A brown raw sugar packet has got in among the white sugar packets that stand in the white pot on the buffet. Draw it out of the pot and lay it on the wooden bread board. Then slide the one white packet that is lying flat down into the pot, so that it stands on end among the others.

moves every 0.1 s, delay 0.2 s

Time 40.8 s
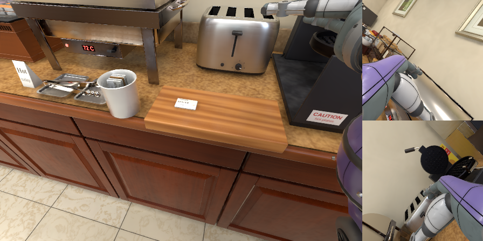C544 R544515333447509584585500553096t515488623i521606624m504606625r487607622e575580264 L445474339541518589585527455096t515512623i521394624m504394625r487393622e390522283

hold
Lm500502500
Li498500500m500519499r500511501
Li496500500m500544485r500542494
Li495500500m502555462r502563467
Lm502541456r503551448
Li498500500m502518469r503523456
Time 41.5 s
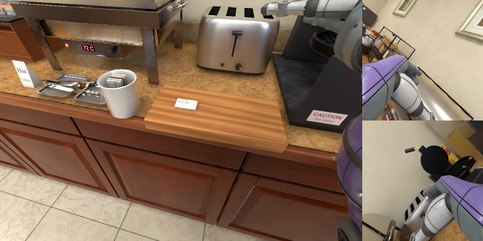C544 R544515333447509584585499553096t515488623i521606624m504606625r487607622e575580264 L445474339541518589585527455080t515512623i517394624m504439609r488437613e390522283

hold
Lm500501494r500500492
Li500501500m500500495r500500496
L500502500501501502500t500494501i500506501
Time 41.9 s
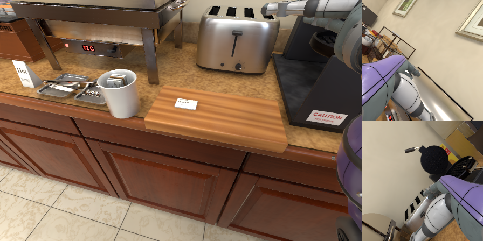C544 R544515333447509584585499553096t515488623i521606624m504606625r487607622e575580264 L445474339541518589585527455071t515512623i516395624m506457578r490460570e390522283

L501506501502503506500t500489501i500511501
L501513502503506513500t500488501i500515501
L502520503505509520500t500487500i500514500
L502525503507512525500t500487500i500513500
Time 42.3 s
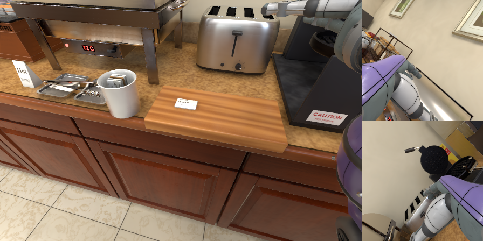C544 R544515333447509584585499553096t515488623i521606624m504606625r487607622e575580264 L445476340542519589582533454059t515504624i516404625m506457574r490460567e389523281

L503526503508513527500t500487500i500506500
L503527503508513528500t500494500i500505500
L504528503507514529500t500496500i500504500
L504528503507514528500t500497500
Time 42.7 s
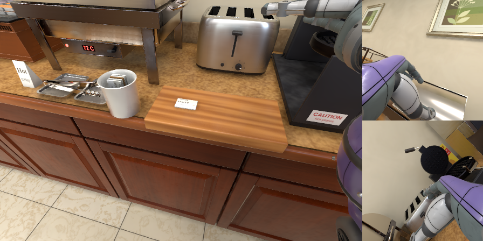C544 R544515333447509584585499553096t515488623i521606624m504606625r487607622e576580264 L446486341548527583557563447036t515489624i516418625m506457574r490460567e379526263

L503527503508513528500t499500500
L503527504508513528500t500496500i500506500m500500498r500499498e497497479
L504527504507513528500t500499500i499500500m500500501r500500499
L504526504508514528500t501496500i500503500m501500500
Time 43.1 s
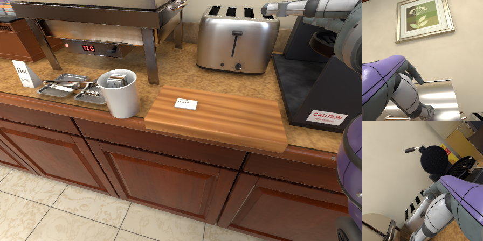C544 R544515333447509584585499553096t515488623i521606624m504606625r487607622e576580264 L448498342549539578516584448032t515486624i516422625m506457574r490460566e374523246

L505527503508514528500t501500500i499497500m500500501r500500501
L505527503507513528500t500501500i500498500
L505528503507513528500t500501500
L505527503507514528500
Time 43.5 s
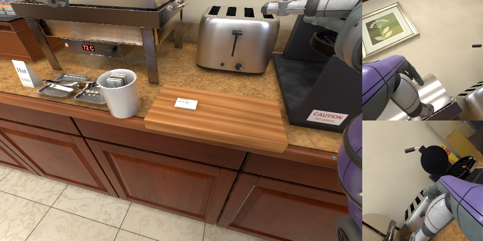C544 R544515333447509584585499553096t515488623i521606624m504606625r487607622e575580264 L450511344544552573466585460030t516484624i515422625m506457574r490460566e375518241

L505527503507513527500
L506528503507513528500
L506528503507513528500
L505528503508514528500
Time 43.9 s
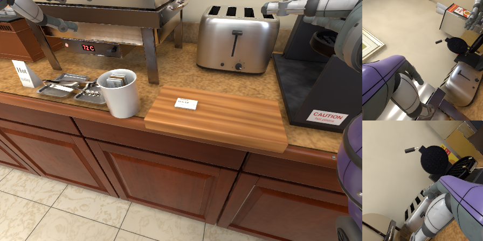C544 R544515333447509584585499553096t515488623i521606624m504606625r487607622e575580264 L451521345536560571433570475031t515485624i515422625m506457574r490460566e377509243

L505529503508513528500
L505529503507513527500
L505530503507512527500
L505531504506511523500
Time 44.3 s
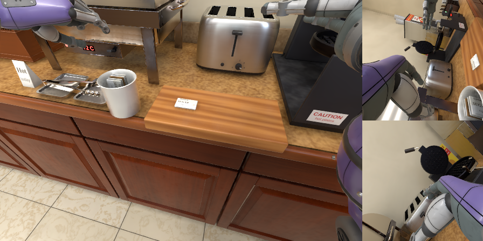C544 R544515333447509584585499553096t515488623i521606624m504606625r487607622e575580264 L453535346523565573406534500031t515485624i515422625m506457574r490460566e383497251

L505533505505509520500
L503528505504507515500
L502520503503504510500
L501511502501502505500
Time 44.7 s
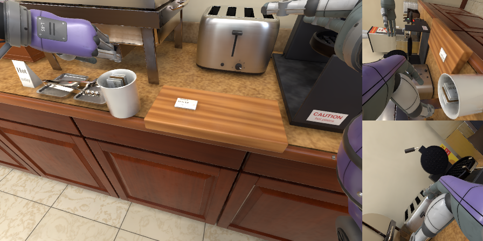C544 R544515333447509584585499553096t515488623i521606624m504606625r487607622e575580264 L455546348515565575401507514031t515485624i515422625m506457574r490460566e387492257

hold
L500501500500500500500
hold
hold
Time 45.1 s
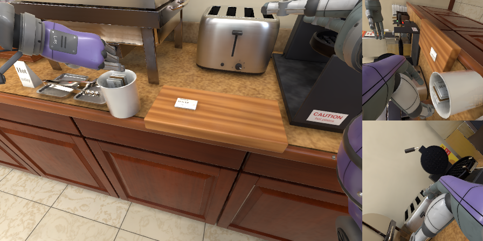C544 R544515333447509584585499553096t515488623i521606624m504606625r487607622e575580264 L455550349513564575401500517031t515485624i515422625m506457574r490460566e389491260

hold
L501503502
L501507504
L502513506500501500500
L502516507
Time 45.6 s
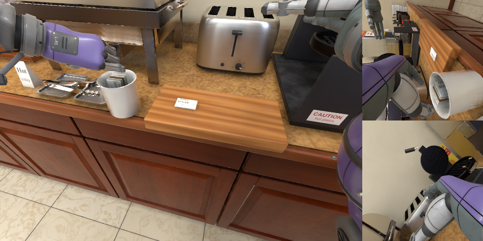C544 R544515333447509584585499553096t515488623i521606624m504606625r487607622e575580264 L455551349513564576401500516031t515485624i515422625m506457574r490460566e389492261

L502516505
L501513503
L500508501
L500505500
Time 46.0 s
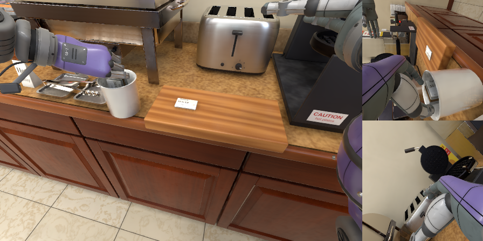C544 R544515333447509584585499553096t515488623i521606624m504606625r487607622e575580264 L456557351513564575402500517031t515485624i515422625m506457574r490460566e388495265

hold
L500501500
hold
hold
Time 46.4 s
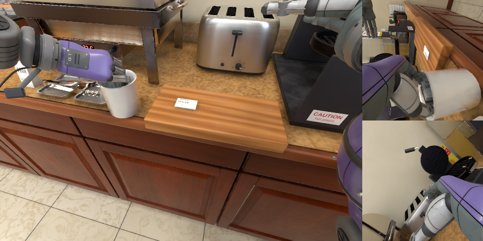C544 R544515333447509584585499553096t515488623i521606624m504606625r487607622e575580264 L456559352513564575402500517031t515485624i515422625m506457574r490460566e388497266

Lt500495500i500505500
hold
Lt500495500i500505500
Lt500496500i500505500
Lt500496500i500505500
Lt500499500i500501500
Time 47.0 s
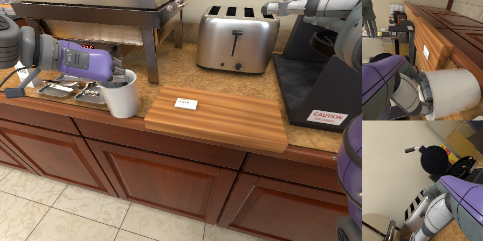C544 R544515333447509584585499553096t515488623i521606624m504606625r487607622e575580264 L456559352513564575402500517024t516480624i515426625m506457574r490460566e388497266

Lt500495499i501505499m500500498r500500498
Lm500500497r500500497
L500498500t500494499i500507499m500500497
L500495500t500494499m500500497r500500497
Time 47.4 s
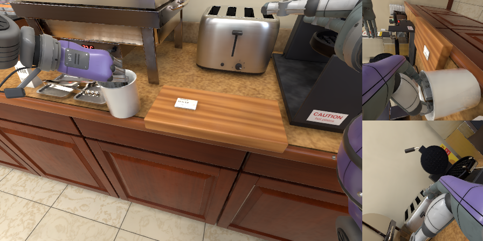C544 R544515333447509584585499553096t515488623i521606624m504606625r487607622e575580264 L456559352513564575402500517022t516479625i515427626m506457574r490460566e388497266

L500490500m500500497r500500497
L500483500m500500497
L500479500m500500497r500499498
L500476500
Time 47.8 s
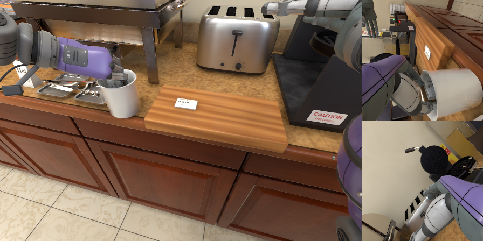C544 R544515333447509584585499553096t515488623i521606624m504606625r487607622e575580264 L456556352513564575402500517022t515479624i515428625m506457569r490460561e389495264

L500476500
L500477500
L500480500e502493495
L500486500
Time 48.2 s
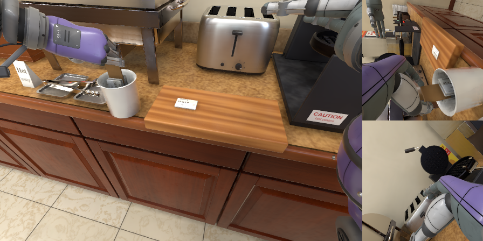C544 R544515333447509584585499553096t515488623i521606624m504606625r487607622e575580264 L456546352513564575402500517022t515479624i515428625m506457567r490459560e391489261

L500493500
L500498500
hold
L500500500
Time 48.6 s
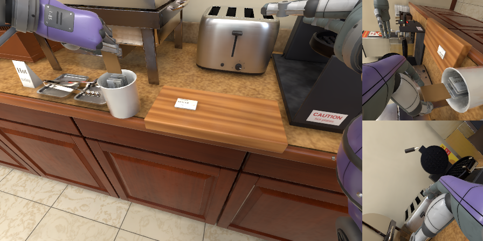C544 R544515333447509584585499553096t515488623i521606624m504606625r487607622e575580264 L456542352513564575402500517022t515479624i515428625m506457566r490459560e391488261

hold
L503500500499499498500
L508500499497497495500
L517500498493493491500
L527499497488490485500
